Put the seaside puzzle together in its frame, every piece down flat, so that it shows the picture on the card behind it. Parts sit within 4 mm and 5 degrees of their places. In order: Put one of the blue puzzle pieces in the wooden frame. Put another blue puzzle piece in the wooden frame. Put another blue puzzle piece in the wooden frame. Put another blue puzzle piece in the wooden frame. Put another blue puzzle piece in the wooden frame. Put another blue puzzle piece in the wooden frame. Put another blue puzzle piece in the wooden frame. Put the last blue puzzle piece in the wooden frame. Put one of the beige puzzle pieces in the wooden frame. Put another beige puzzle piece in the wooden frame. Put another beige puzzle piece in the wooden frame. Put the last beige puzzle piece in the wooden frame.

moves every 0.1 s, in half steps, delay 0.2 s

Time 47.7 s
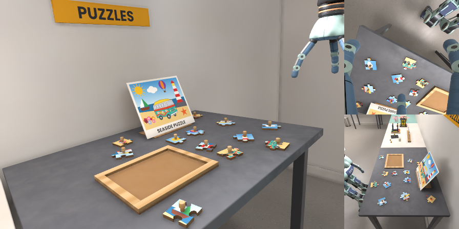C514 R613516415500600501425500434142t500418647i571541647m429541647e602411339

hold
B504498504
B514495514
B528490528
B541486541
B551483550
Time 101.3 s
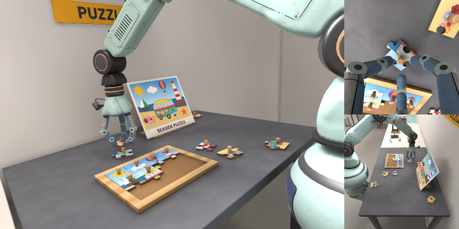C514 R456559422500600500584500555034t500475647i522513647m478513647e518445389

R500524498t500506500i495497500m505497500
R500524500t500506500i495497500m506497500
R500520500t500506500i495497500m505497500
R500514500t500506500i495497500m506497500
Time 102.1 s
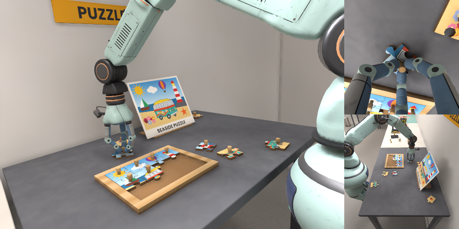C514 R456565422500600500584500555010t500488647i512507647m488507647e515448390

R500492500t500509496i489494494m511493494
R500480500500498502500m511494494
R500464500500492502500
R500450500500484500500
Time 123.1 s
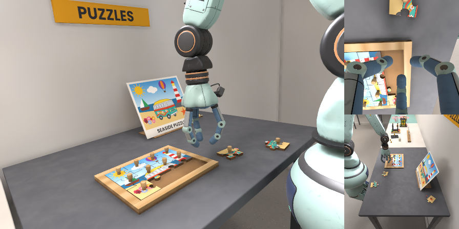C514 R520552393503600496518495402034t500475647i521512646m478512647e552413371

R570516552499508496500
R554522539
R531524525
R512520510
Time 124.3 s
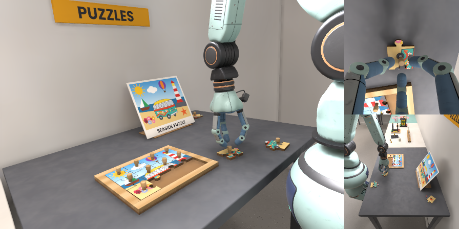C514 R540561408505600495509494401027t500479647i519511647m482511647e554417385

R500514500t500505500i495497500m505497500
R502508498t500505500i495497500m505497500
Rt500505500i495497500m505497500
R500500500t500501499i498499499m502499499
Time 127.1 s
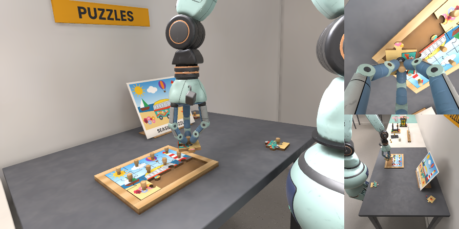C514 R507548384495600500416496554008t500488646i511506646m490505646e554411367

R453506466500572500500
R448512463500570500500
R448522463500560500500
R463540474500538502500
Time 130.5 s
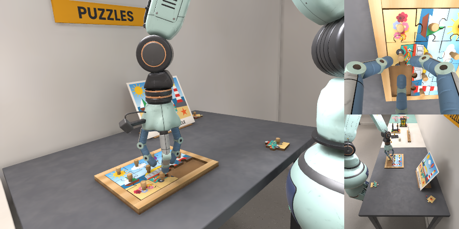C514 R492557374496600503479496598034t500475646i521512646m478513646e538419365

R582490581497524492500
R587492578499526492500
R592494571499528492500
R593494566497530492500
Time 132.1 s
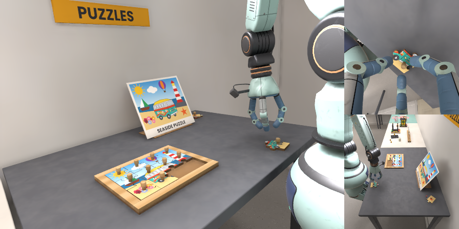C514 R574554417508599489546506589034t500475646i521512646m478513646e569413387

R506512501
R502504500
hold
hold
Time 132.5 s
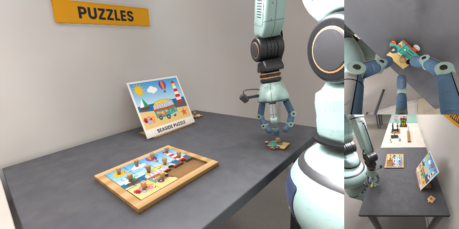C514 R580558417509599489545506589034t500475646i521512646m478513646e571415392

R500510500t500504500i496498500m504498500
R502520500
R502526500500500502500i496498500m504498500
R502526500t500504500i496498500m504498500
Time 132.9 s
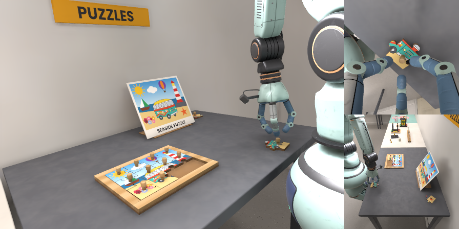C514 R580559417509599489545505589033t500475646i521512646m478513646e571416393

R504522497t500504500i496498500m504498500
R502514498i496498500m504498500
R500508498t500504500i496498500m504497500
Rt500504500i496498500m504497500
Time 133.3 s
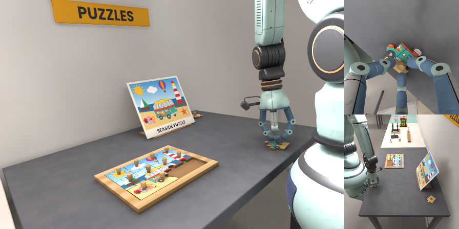C514 R580565417509599489545506589022t500481646i516509647m483510646e570419399

R500500500t500504500i496497500m504497500
Rt500504500i496497500m504498500
Rt500504501m504498500
R500498500t500501500i498499499m502499499
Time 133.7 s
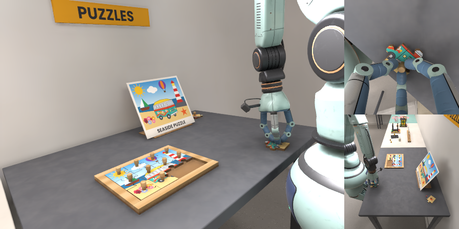C514 R580566417509599490545505589013t500485646i512507647m488507647e570420400

R500492500t500503498i494497496m506497496
R500482500t500506495i489494493m510494493
R500464500t500508495i488494493m511494493
R498448498i489495494m510495494
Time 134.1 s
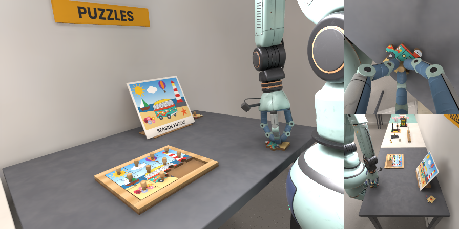C514 R580565417509599490545505589010t500487647i511506647m489506647e570419399

R482434493t500504498i493497496m506497497
R463430484t500505498m507496497
R436450471i491496496m508495496
R414474461t500507497i490495495m509495495
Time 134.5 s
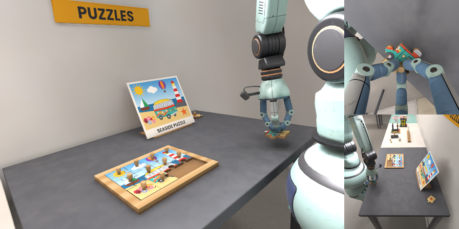C514 R579554416508599490545505589008t500487646i510505646m490506646e571413386

R401488457m510495495
R398492455498502500500i490495494
R398496455500504502500
R398498455501504504500
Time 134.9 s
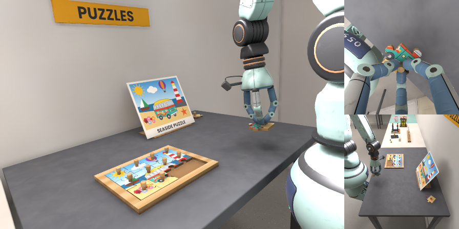C514 R562546409509599490545505589008t500487646i510505646m489506646e568409372

R398500455501504504500
R396502456501506504500
R398506455501506506500
R398508455501506506500
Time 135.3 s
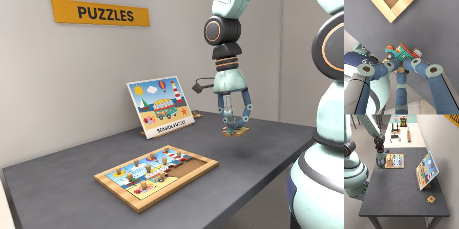C514 R539545399508599491547504588008t500487646i510505646m489506646e564409369

R396510456503506504500
R399514457503506504500
R405524460
R423534467
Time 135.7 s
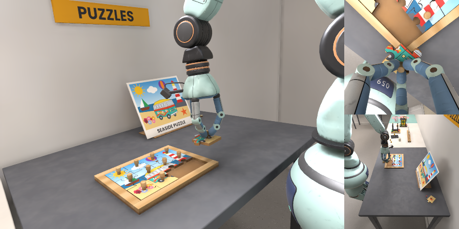C514 R518546389506600493551503586008t500487646i510505646m489506646e555411369

R452546480
R480552491
R493542497
R500526500500502502500
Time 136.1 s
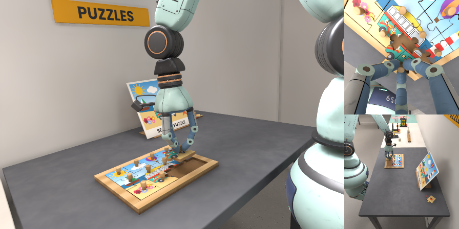C514 R501553382505600493552503585008t500487646i510505646m489506646e542417370

R500512500
R500504500
hold
hold
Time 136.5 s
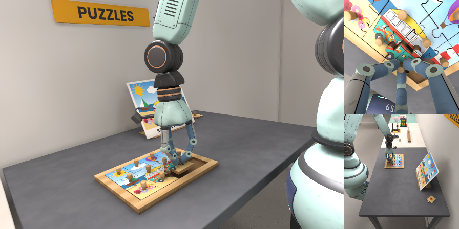C514 R501560382504600493553503585008t500487646i510505646m489506646e537421372

R500502502498500500500
R500506502
R500508502498500500500
R500508502
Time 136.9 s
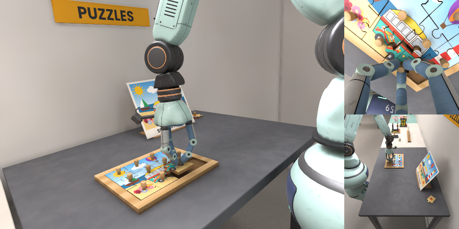C514 R501560382504600492553504585008t500487646i510505646m489506646e537421372

R500508502i491495495m509494495
R500508500
R500508500
R500510500
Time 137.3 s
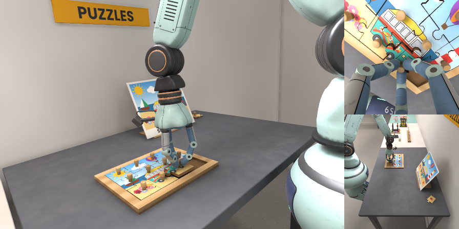C514 R501562382504600492553505585008t500487646i510505646m489505646e536422373

R500510500
R500508500
hold
hold
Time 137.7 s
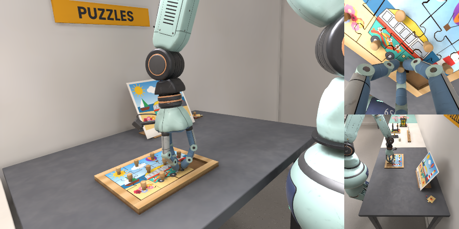C514 R501564382504600492553505585008t500487646i510505646m489505646e534423374

R500500500
hold
Rt500506497i493496496m507496496
R500502500t500502499i498499499m503499499
Rt500499500i501501500m499501500
Rt500497500i503502500m497502500
R500500500t500495500i504502500m496502500
R500496500t500487500i512507500m489506500
R500488500t500491500i510506500m491505500
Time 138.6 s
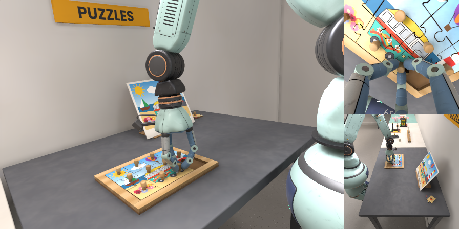C514 R501564382504600492553505585013t500485646i512506646m487507646e534423374

R500474502i507505500
R503462506
R520458523500496500500t500500501
R539458546500490500500
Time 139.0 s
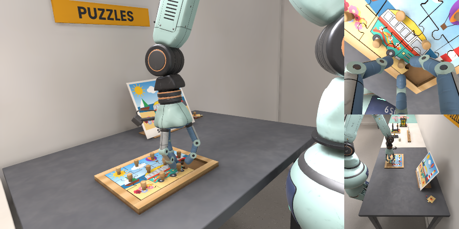C514 R501560382504600492553505585033t500475646i521512646m479512646e536422373

R555470567500480498500
R568486583502468498500
R569492591504460497500
R568494595505454495500
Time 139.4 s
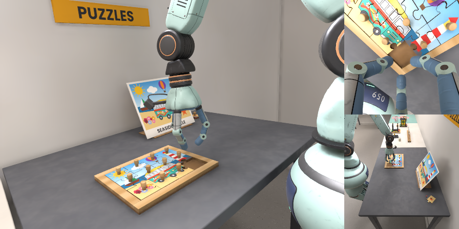C514 R510553394505600492543505590034t500475647i522513646m478512646e545417374

R563494598505450495500
R559496603506446497500
R554496606506442497500
R550496609508438497500
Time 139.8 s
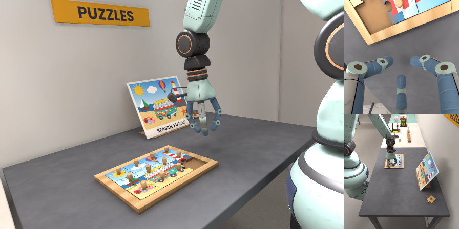C514 R524551415508600497510502599034t500475647i522513646m478512646e551416380

R542498608508438499500
R535500612508438499500
R527500615508436501500
R522502618508436501500
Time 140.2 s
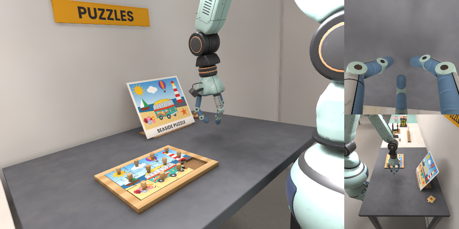C514 R535550439508599506465498594034t500475647i522513646m478512646e555418388

R515502617509438503500
R509502618509438503500
R503504619507440503500
R495506619507444503500
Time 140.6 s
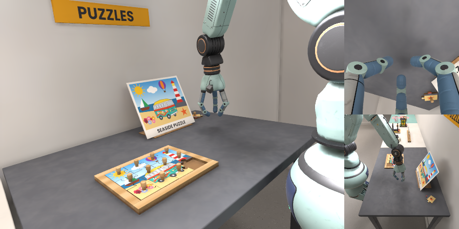C514 R539550464502599514426493567034t500475647i522513646m478512646e557423399

R489506620507446505500
R483506619505450505500
R476508616505456505500
R470510615505462503500
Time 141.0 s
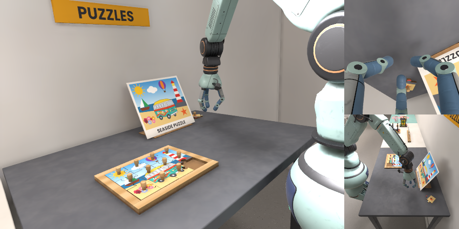C514 R538551490494598516406489531034t500475647i522513646m478512646e558433413

R466510616503472504500
R465510608503482504500
R466516592502490502500
R472520572
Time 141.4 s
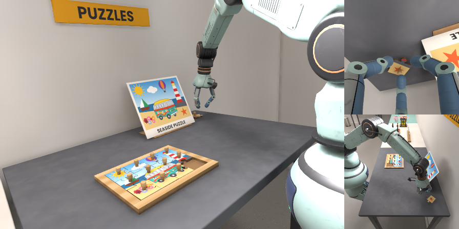C514 R531553515488598515401486507034t500475647i522513646m478512646e558451427

R482522544
R491522518
R497514505
hold
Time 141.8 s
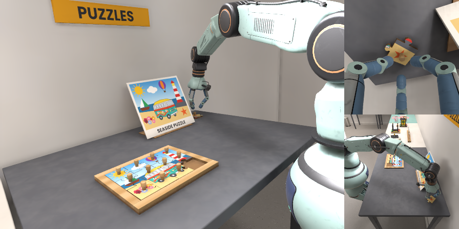C514 R527557528487598515401486504034t500475647i522513646m478512646e557472437

hold
R498510500t500506500i497498501m504498501
R496520501
R496528503t500506500i496498500m504498500
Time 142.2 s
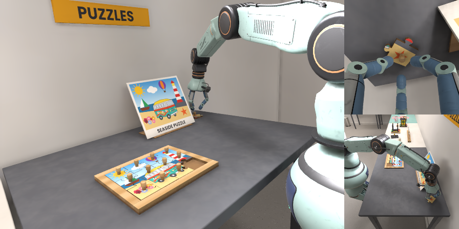C514 R527558528487598516401486504034t500475647i522513646m478512646e557473437

R497528505t500506500i495497500m506497500
R497522505t500506500i495497500m506497500
R498516502t500506500i495497500
Rt500505500i495497500m506497500
